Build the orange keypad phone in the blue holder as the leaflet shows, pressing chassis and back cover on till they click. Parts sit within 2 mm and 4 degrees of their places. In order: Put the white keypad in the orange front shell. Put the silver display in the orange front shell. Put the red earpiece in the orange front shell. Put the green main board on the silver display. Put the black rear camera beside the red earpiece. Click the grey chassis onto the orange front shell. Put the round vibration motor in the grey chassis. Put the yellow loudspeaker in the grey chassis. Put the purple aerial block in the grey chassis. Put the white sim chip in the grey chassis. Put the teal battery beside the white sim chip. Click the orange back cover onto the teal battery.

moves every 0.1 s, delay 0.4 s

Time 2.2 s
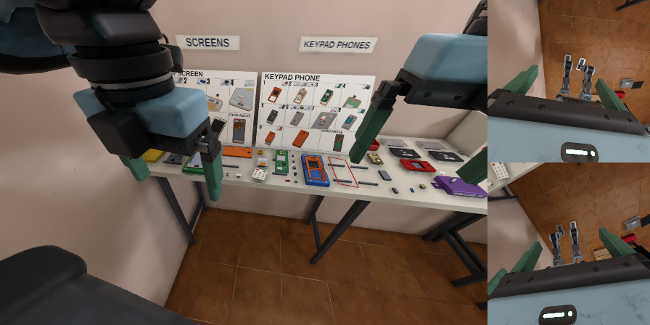C542 R552537288501600500596499471110e612502244 L478546289500600500596500471110e403508302 E517542

hold
E491499
E468497
E436494
E403491
E378488
E363487
E362487
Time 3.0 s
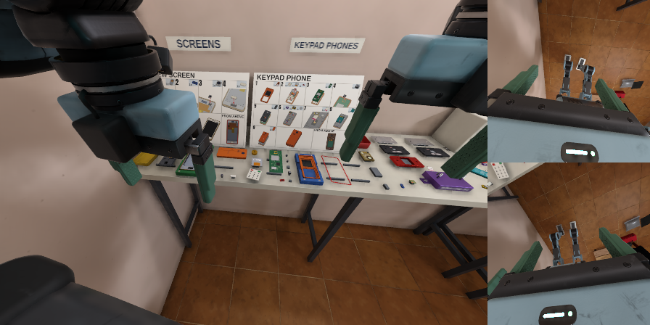C541 R545537294501600500598499482110e610502256 L471546286500600500598500482110e395509290 E511541

E374488
E400490
E435494
hold
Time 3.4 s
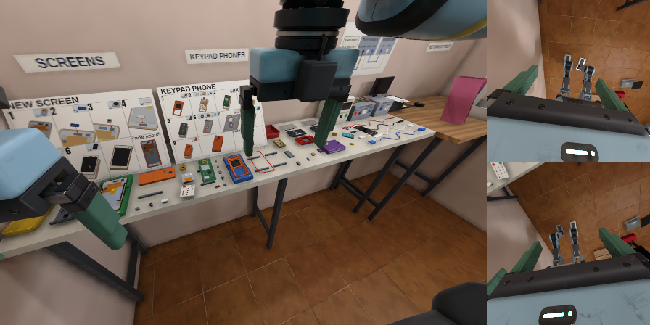C538 R505538307501600500593499536110e580503309 L446547262500600500593500536110e379510225 E479538

hold
hold
hold
hold
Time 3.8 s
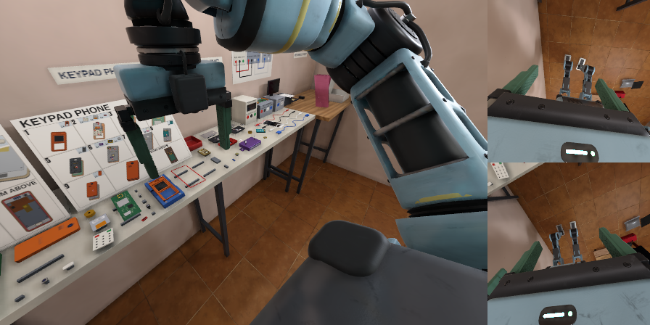C536 R478539303501600500575499566110e547504331 L438548240500600500575500566110e388510183 E459536

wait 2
B502498501
B505494502
B510490504
B515485505
B519479507
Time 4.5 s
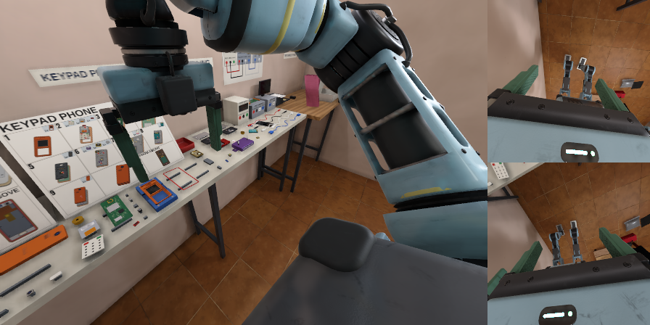C536 R477539303501600500574499567110e546504332 L438548240500600500574500567110e389510182 E458536

B523475509
B527472511
B530469511
B532466512
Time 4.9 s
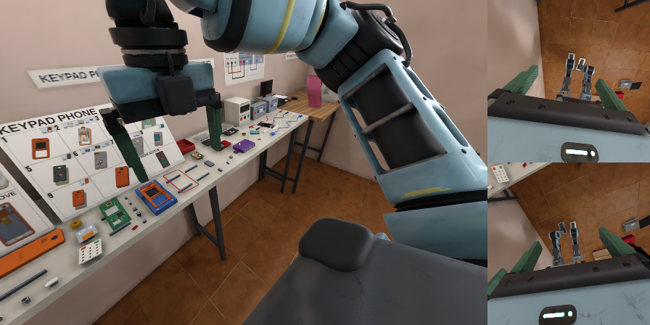C536 R477539303501600501574499567110e546504334 L438548240500600500574500567110e389511183 E458536

B534465513
B535464513
B535464513
B534464513
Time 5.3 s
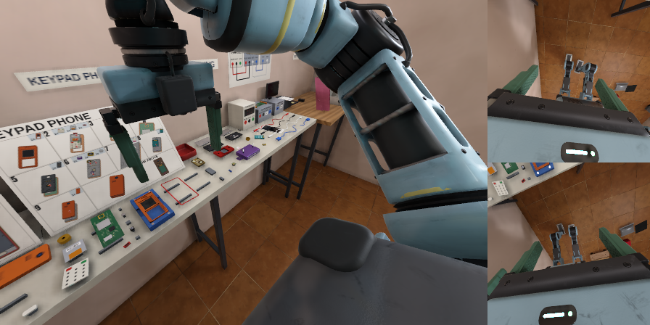C536 R477539303501600500574499567110e546504334 L438548240500600500574500567110e389510184 E458536

B533465513
B532467512
B530469512
B526473510
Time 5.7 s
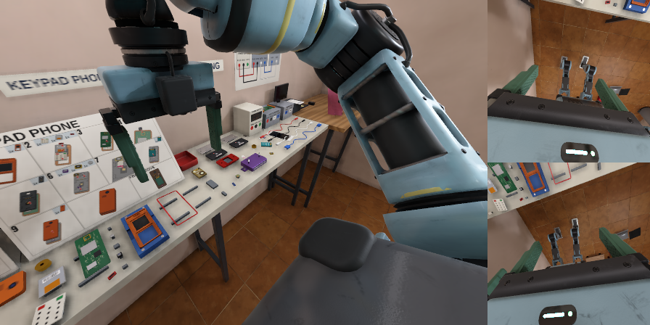C536 R477539303501600500574499567110e546504334 L438548240500600500574500567110e389510184 E458536

B522477509
B519480507
B514485506
B510490504
